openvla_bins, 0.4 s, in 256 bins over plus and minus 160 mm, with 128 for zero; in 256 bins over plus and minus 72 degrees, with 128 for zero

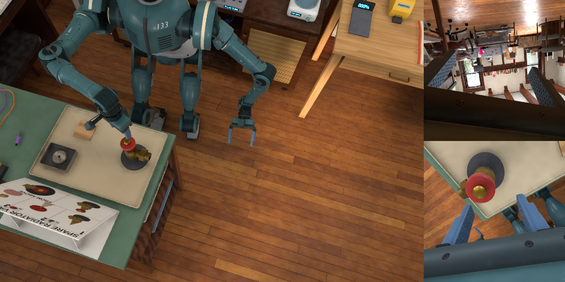R -332 -41 1204, -4 41 91, -79 -57 23, 65. L 148 6 1693, -15 99 -6, 92 12 -38, 109. Base. Camera 2121, 3 -40 -91

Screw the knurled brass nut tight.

96 77 139 128 128 128 178 128 128 128 128 128 128 252 128 128 128
